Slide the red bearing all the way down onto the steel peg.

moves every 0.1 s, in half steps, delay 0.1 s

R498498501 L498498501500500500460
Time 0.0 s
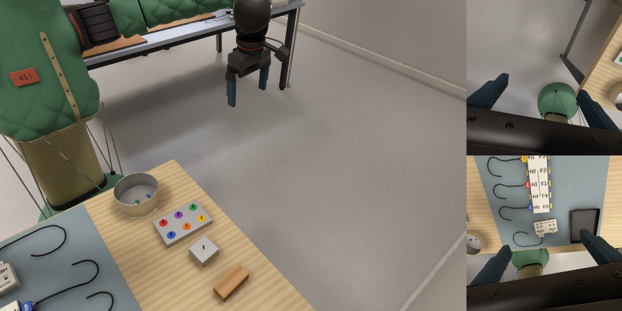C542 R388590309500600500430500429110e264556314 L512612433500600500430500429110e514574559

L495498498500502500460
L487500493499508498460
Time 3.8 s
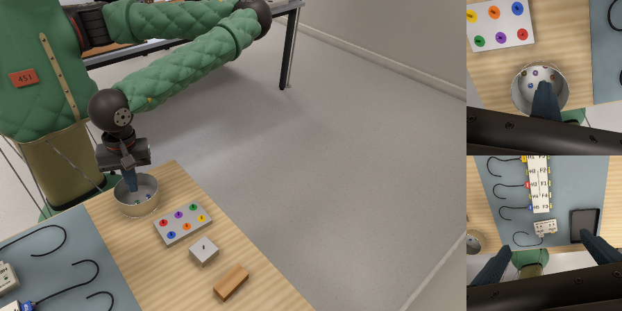C542 R388590309500600500430500429110e264556314 L442647379503600491403501475000e514578486

L501564502500498500500e503538487
L501554497e497526481
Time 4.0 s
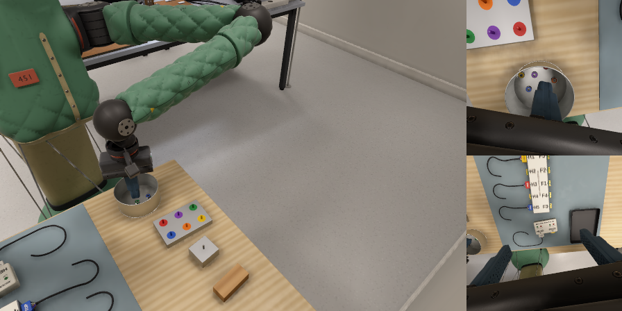C542 R388591309500600500430500429110e264556314 L442654380502600491403500474000e514582486

L499538498e496522484
L500524500
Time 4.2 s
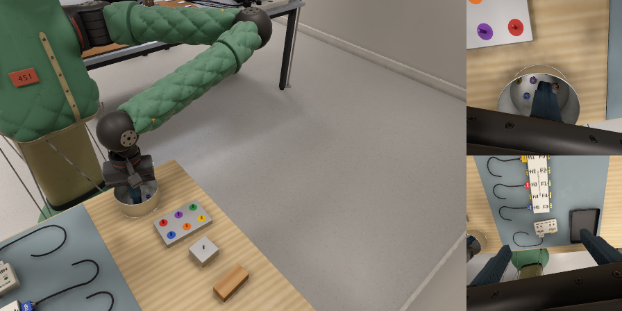C542 R388591309500600500430500429110e264556314 L442660379503600491404500474000e514584484

L500512500500500500517
L501504502
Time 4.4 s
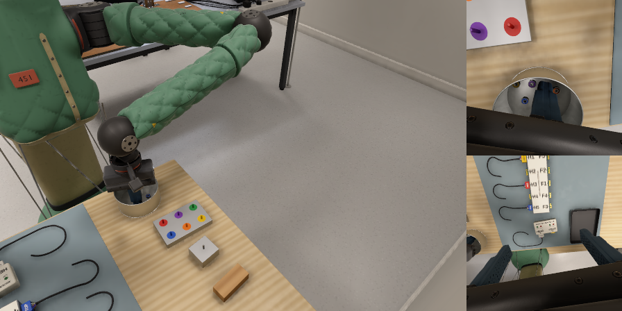C542 R388591308500600500430500429110e264557314 L442662379503600491404500474000e514586484

hold
hold
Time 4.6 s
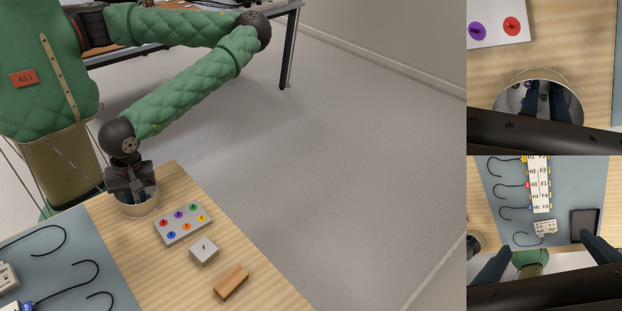C542 R388591309500600500430500429110e264556314 L442663379503600491404500474017e514587484

hold
L501498502
hold
L502498499
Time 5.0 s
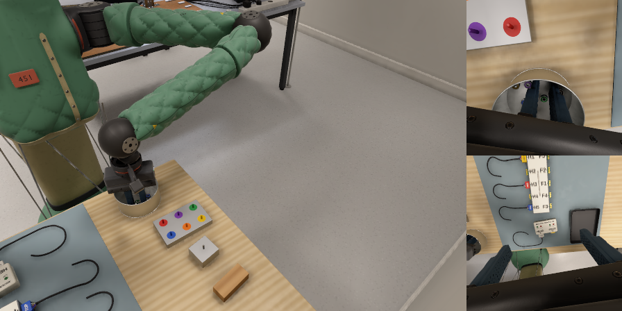C542 R388591309500600500430500429110e264557314 L442663379503600491404500474017e514587484

L502496495
L503496492
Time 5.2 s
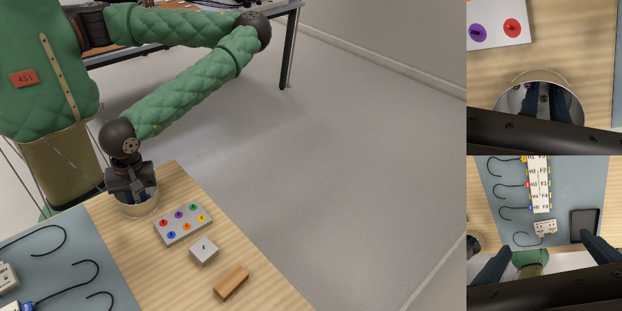C542 R388591309500600500430500429110e264556314 L443663378503600491404500474017e514587483

L503498492
L502500495
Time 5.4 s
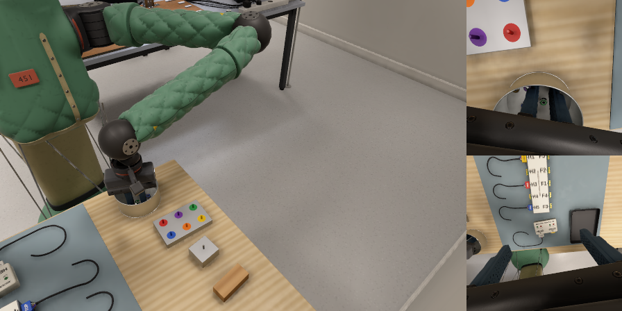C542 R388591309500600500430500429110e264556314 L443663377503600491404500474017e514587483

L502498495
hold
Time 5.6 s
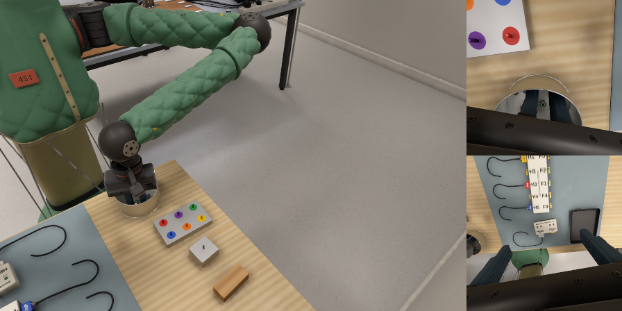C542 R388591309500600500430500429110e264556314 L443663376503600491404500474017e514587482

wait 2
L499498503
L499500503498500501483
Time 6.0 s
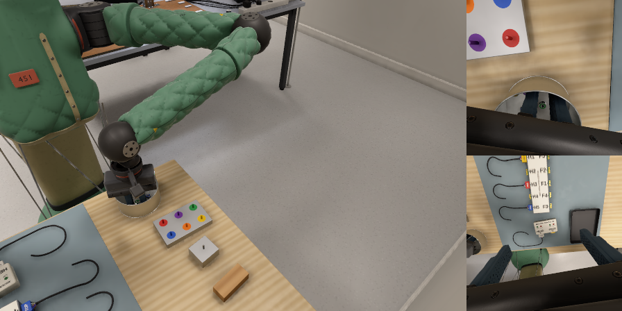C542 R388591309500600500430500429110e264556314 L443663376503600491404500474017e514587482

hold
hold
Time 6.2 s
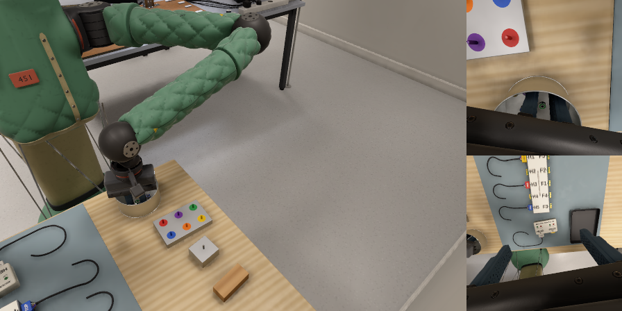C542 R388591309500600500430500429110e264556314 L443663376502600491404500474012e514587482

hold
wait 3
L500486504
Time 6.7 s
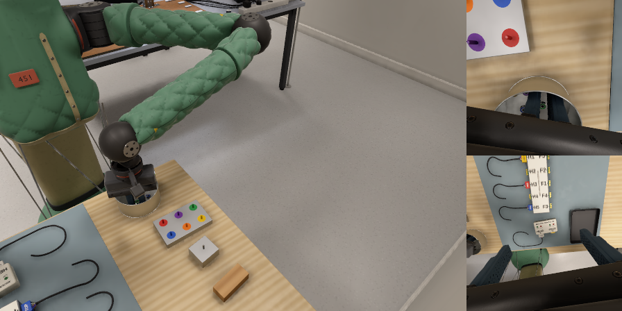C542 R388591309500600500430500429110e264557314 L443663376502600491404500474011e514587482

L499472507
L498448510
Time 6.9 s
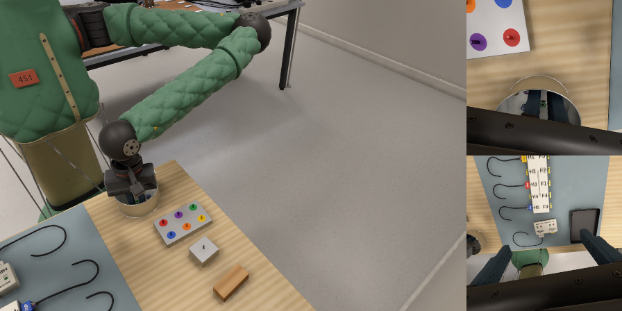C542 R388591309500600500430500429110e264557314 L443661376502600491404500474011e514586483

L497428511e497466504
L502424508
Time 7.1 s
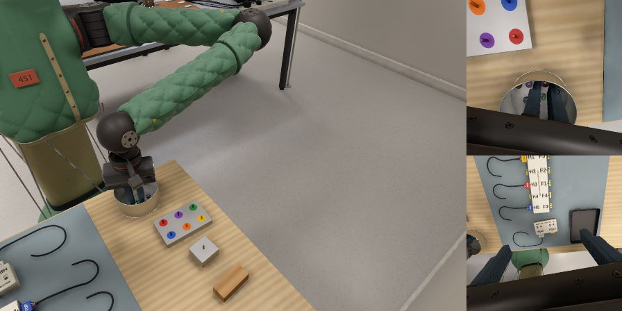C542 R388591309500600500430500429110e264557314 L443656377502600490404500474011e514585484

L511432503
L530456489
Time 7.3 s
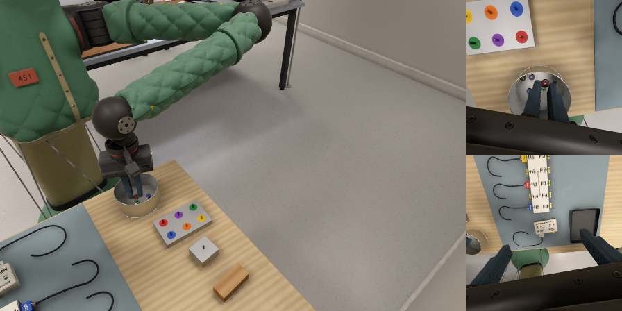C542 R388590309500600500430500429110e264556314 L443648377502600490404500474011e514580485

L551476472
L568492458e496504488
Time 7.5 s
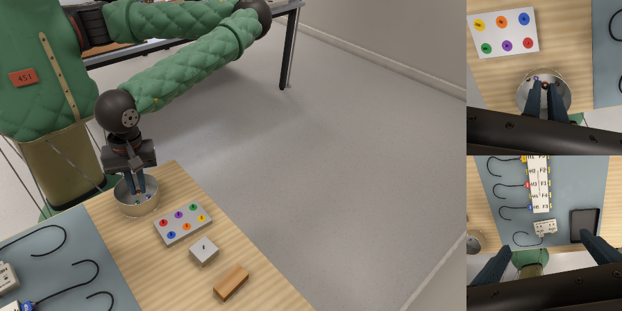C542 R388590309500600500430500429110e264556314 L449644374502600491404499474011e514578486

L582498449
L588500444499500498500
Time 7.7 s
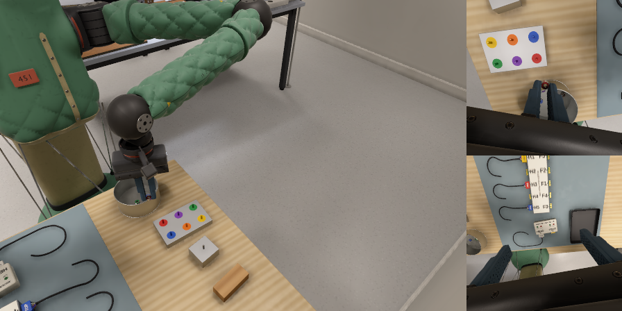C542 R389591309500600500430500429110e264556314 L455644370502600491404499474011e514578486

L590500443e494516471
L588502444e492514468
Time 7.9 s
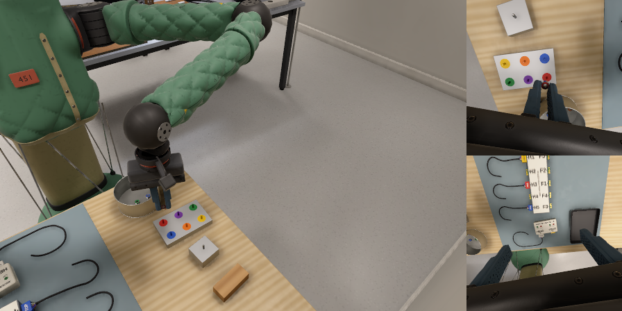C542 R388591309500600500430500429110e264556314 L465644363502600491404500474011e514579485

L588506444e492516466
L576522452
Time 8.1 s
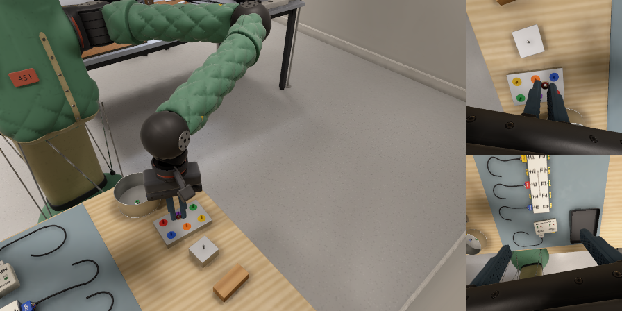C542 R388591309500600500430500429110e264556314 L477645355502600491404500474011e513580481

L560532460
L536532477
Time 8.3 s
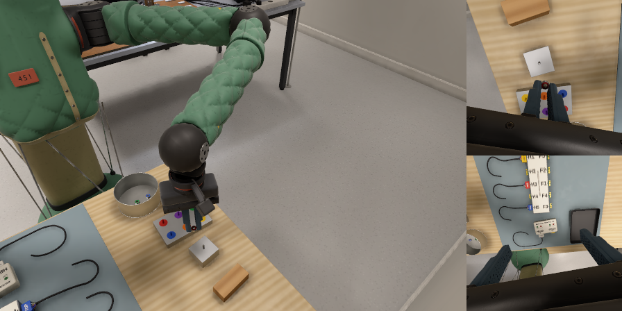C542 R388591309500600500430500429110e264556314 L484648350502600491404500474011e512583478

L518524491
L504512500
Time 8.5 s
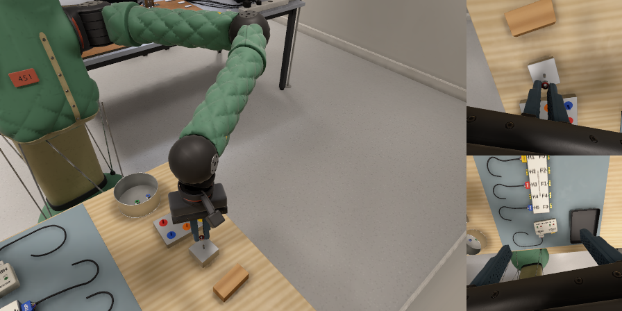C542 R388591308500600500430500429110e264556314 L486651349502600491404500474011e512584478

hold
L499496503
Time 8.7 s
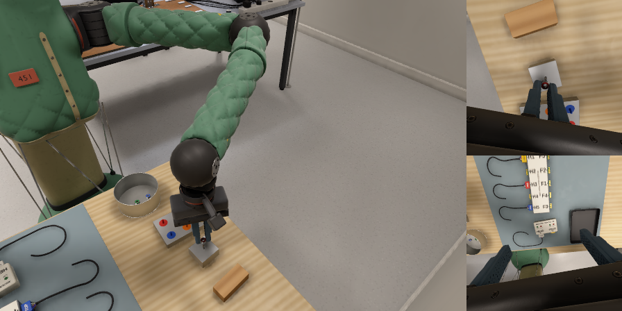C542 R388590309500600500430500429110e264556314 L486652349503600491404500474011e512585477

hold
hold
hold
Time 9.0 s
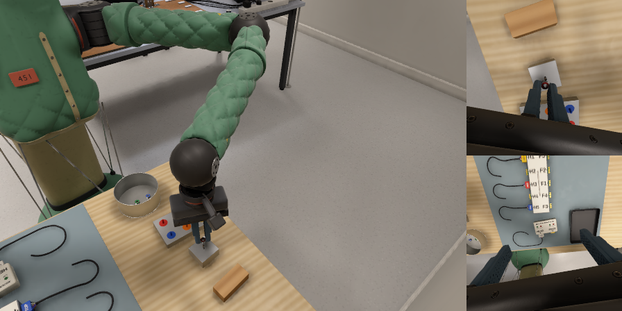C542 R388591309500600500430500429110e264556314 L486652348503600491404500474011e512585477

L500502500
L500506500
L500508500
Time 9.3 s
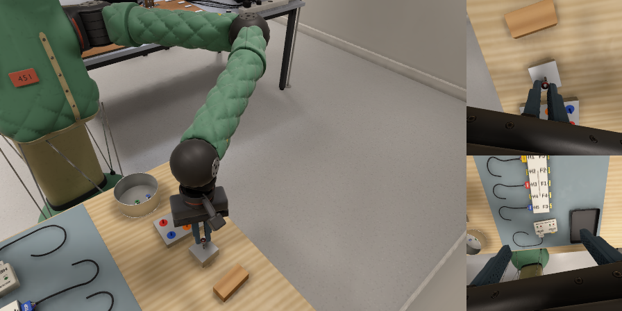C542 R388591309500600500430500429110e264556314 L486652348503600491404500474011e512586477

L500506500
L500504500
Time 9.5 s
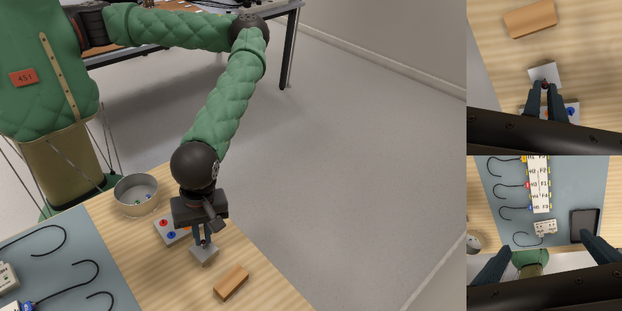C542 R388591309500600500430500429110e264556314 L486654348503600491404500474011e512587477

hold
hold
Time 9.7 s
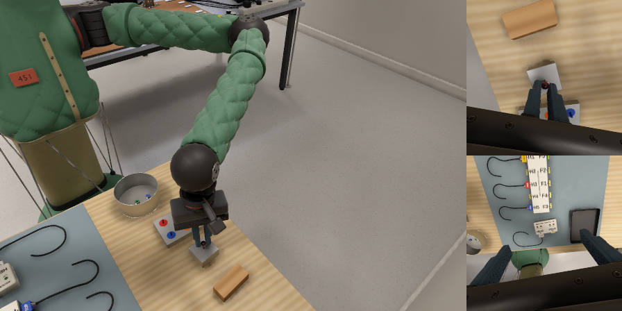C542 R388591309500600500430500429110e264556314 L486654348503600491404500474011e512587476

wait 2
L499500503
L499504503
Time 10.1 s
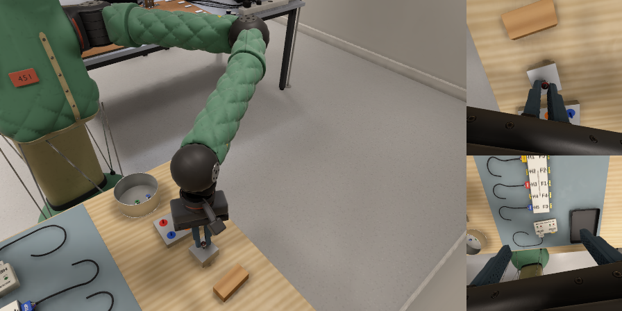C542 R388591309500600500430500429110e264556314 L486655348503600491404500474011e512587476

L499506503
L499506503
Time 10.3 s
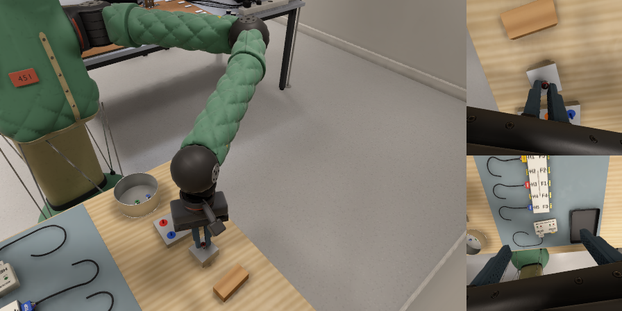C542 R388591309500600500430500429110e264556314 L486656348503600491404500474011e512587476

L499504503
L501504502
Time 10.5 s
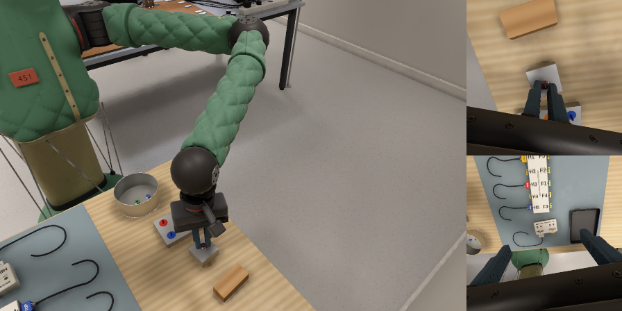C542 R388591309500600500430500429110e264556314 L486656348503600491404500474011e512588476

L501504502
L499504503e495504487
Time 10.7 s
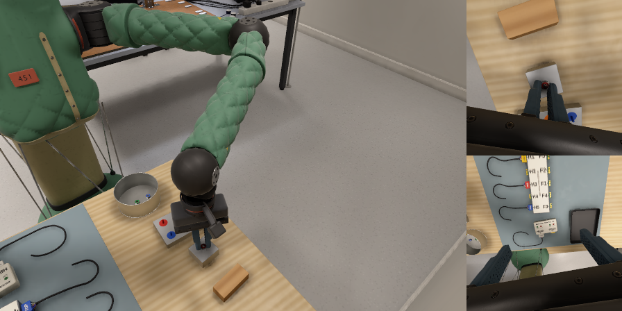C542 R388591309500600500430500429110e264556314 L486657348503600491404500474011e512588476

hold
hold
